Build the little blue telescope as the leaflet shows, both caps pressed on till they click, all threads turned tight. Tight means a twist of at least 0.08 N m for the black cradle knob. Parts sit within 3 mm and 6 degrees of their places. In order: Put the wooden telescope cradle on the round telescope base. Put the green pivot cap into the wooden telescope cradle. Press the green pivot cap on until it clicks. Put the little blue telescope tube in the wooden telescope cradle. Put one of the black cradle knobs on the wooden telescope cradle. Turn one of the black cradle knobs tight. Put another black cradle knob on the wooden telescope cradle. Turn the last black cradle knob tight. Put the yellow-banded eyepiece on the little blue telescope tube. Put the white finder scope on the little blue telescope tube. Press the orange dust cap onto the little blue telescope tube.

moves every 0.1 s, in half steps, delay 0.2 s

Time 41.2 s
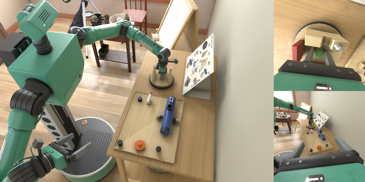C549 R439677341561530573578464449110e344730306 L534769515500600500482500402038e464700575

L498472502
L498482500
hold
hold
hold
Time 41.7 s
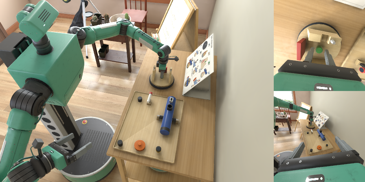C549 R439677341561530573578464449110e344730306 L534763515500600500482500402038e464698576

L498498500500500500469
hold
hold
hold
hold
hold
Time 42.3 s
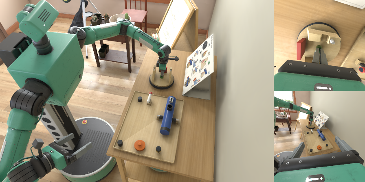C549 R439677341561530573578464449110e344730306 L534763515500600500482500402004e464698576

L498502502
L498504502
L498508500
L498512500e506496496
L498520500e504500496
L498528500
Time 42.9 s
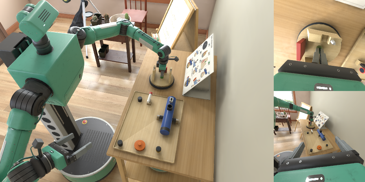C549 R439677341561530573578464449110e344730306 L534763515500600500482500402004e464698576

L498536500
L498542500
L498548500
hold
hold
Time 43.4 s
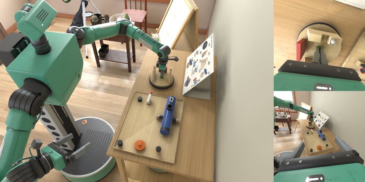C549 R438677340562530573578464449110e344730306 L534764515501600500482500402004e465697575

hold
L498534500
L498522500
L498510500
L498500500
L498496500
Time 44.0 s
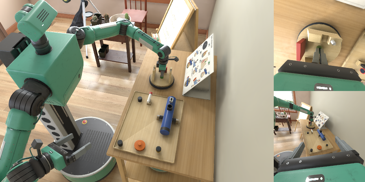C549 R438677340562530573578464449110e344730306 L534764515500600501482501402004e465697575

L498494500500500498536
L496494500
hold
hold
L500500500
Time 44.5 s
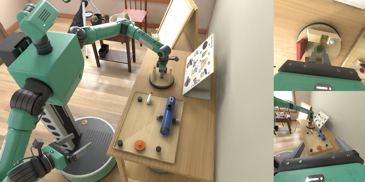C549 R439677340562530573578464449110e344730306 L534763515500600501482501402029e465697576

L500508500
L498518500
L498520500
L498518500
L498512502
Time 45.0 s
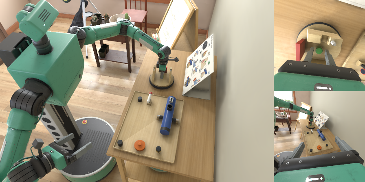C549 R439677341561530573578464449110e344730306 L534765515500600501482501402040e464698576

L498506502
hold
hold
hold
L498498500500500500460
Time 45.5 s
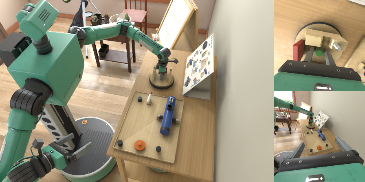C549 R439677341561530573578464449110e344730306 L534768515500600500482500402040e464699575

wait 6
L498496500
hold
hold
hold
L498496500498500500519
hold
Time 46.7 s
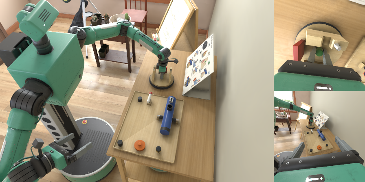C549 R439677341561530573578464449110e344730306 L534768515500600500482500402025e464699575

L498496500500500500500
hold
L498486500
L498460500
L499434490500500494500
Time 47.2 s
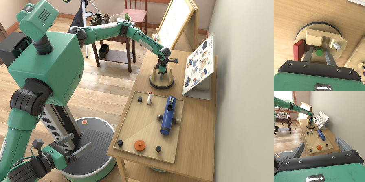C549 R439677341561530573578464449110e343730306 L534767515500600500482500402044e464699575

L498418472497502486500
L494422448494502480500
L490446423494502478500
L489468407494504476510
L488482399492504475500e526506472
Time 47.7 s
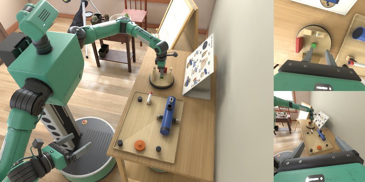C549 R439677341561530573578464449110e344730306 L533750507511599497481500402044e464694577

L488488401492502475500e529510466
L486488399494502474500
L486490399494504476500
L486492397494504476500
L488494397494502474500
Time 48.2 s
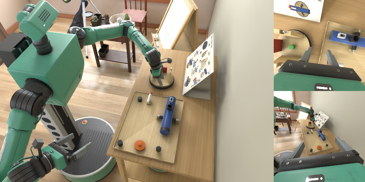C549 R439677340561530573578464449110e344730306 L530745479534594491478499402054e471697569

L488494399494502474500
L492498400494504474500
L498504398494504474500
L510514417494502476500
L524526446496502480500
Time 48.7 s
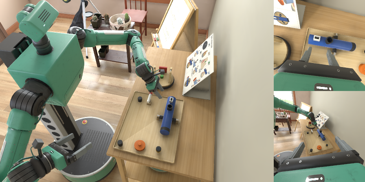C549 R439677340561530573578464449110e344730306 L528744450555582485475499403054e480705552

L528528474497502486500
L521520490497500490500
L512512499
L506506500
L502502502500502498500
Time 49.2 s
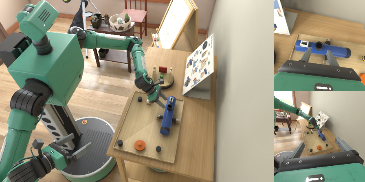C549 R439677340561530573578464449110e344730306 L534751439566573483474500403054e483711540

hold
hold
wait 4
L498498504
hold
hold
